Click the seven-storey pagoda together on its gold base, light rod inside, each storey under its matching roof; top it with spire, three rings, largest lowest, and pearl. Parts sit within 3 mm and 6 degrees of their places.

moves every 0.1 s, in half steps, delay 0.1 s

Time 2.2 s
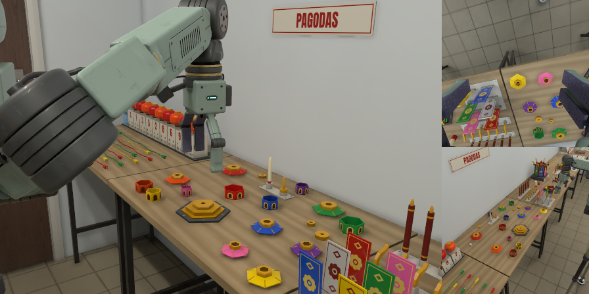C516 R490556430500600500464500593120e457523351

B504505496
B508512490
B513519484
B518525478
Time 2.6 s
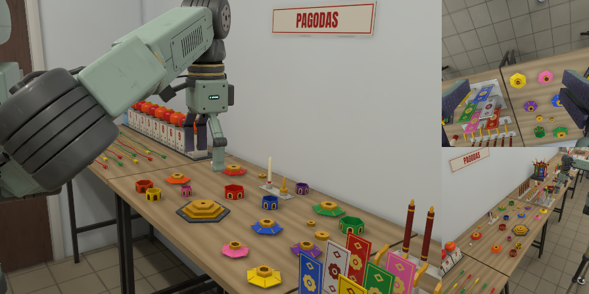C516 R491556431500600500466500594120e456523352

B523529474
B526533471
B528537468
B529538466
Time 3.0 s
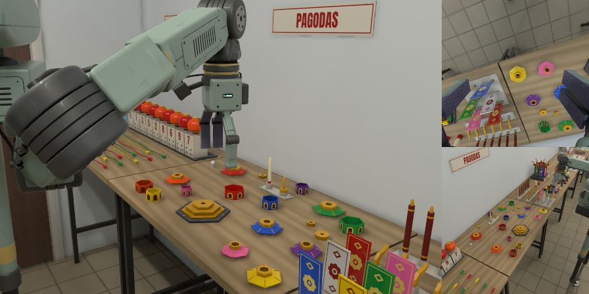C516 R498556436500600500474500597120e457523360

B530538465
B530539465
B528537468
B525533471
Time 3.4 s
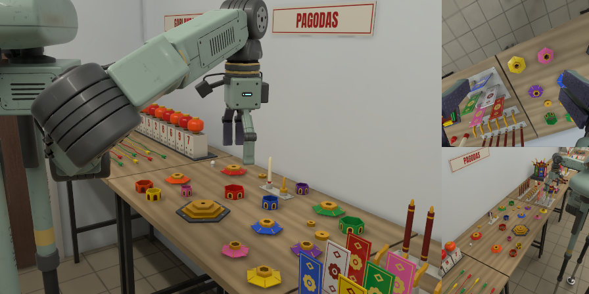C516 R509556443500600500486500599120e459523373

B521528475
B518524478
B514519483
B509512490
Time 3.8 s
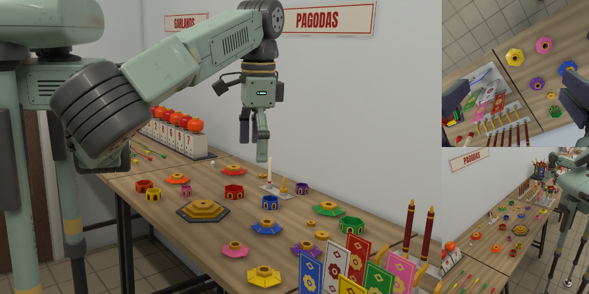C516 R516556446500600500492500600120e461523379

B504505496
hold
hold
hold
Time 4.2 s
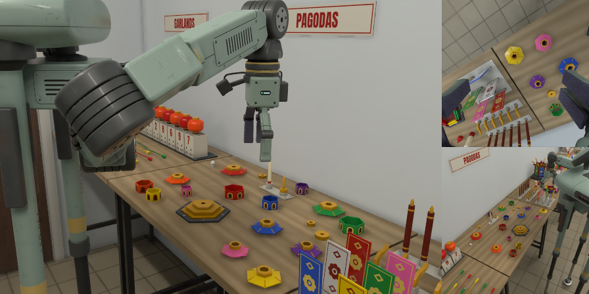C516 R516556446500600500493500600120e461523380

hold
R502504513500502500460
R505506529500506500460
R511512553500514500460
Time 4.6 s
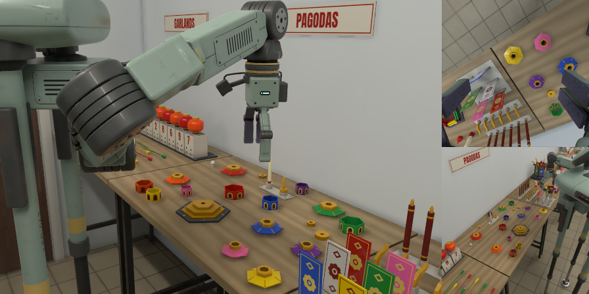C516 R516556448500600500494500600117e462523380

R514518576500518500460
R517522592500522500460e568472542
R519524600500524500460e586488546
R520524602502524499460e599508551
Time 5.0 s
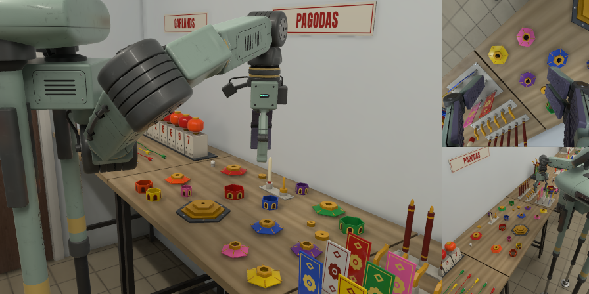C516 R519560465499600499509501600084e473517387

R520524606502524499460e606516559
R520524606502524499460e599516567
R520526606502524499468e596524575
R520524602502524499500e580512578
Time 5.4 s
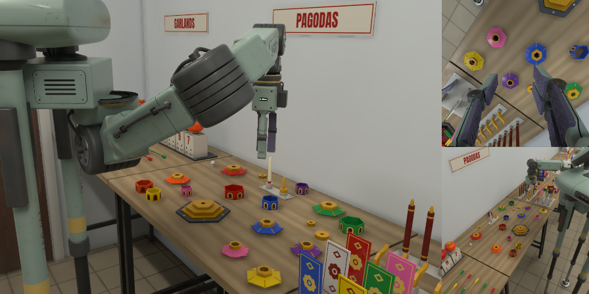C516 R523565488499600499527501596047e495518401

R519524605502526499500e574512586
R518524603501524497500e567516589
R520526606502524499500e558510594
R521524604502524499500e545502594
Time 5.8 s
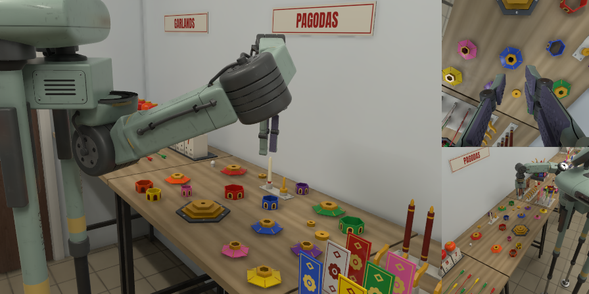C516 R527571511500600499544501590029e511522420

R519524605502524499500e549526596
R520524602501524497500e541530596
R521526604502526499500
R521524604502524499500
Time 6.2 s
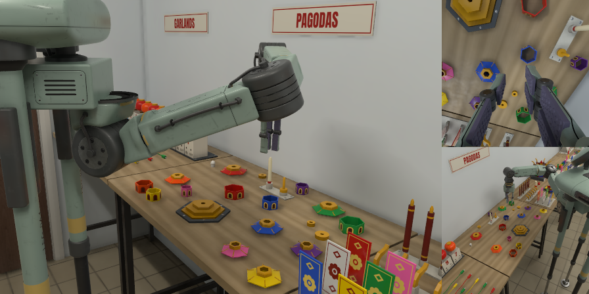C516 R531576534499600499560501580029e521525442

R519524605502524499500
R521526604501524497500
R522526601501524497500
R518522594502522499500
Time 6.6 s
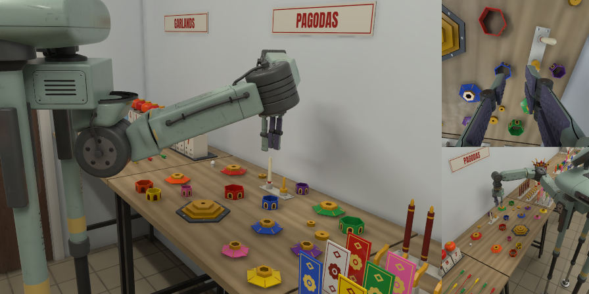C516 R535582557499600499574501567029e524527465

R517520583502520499500
R513514561501516497500
R508510538501510497500
R505504515
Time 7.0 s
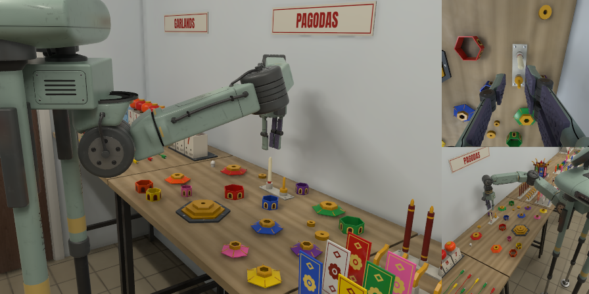C516 R538586573500600499583501556029e522531485

hold
hold
hold
R501508502
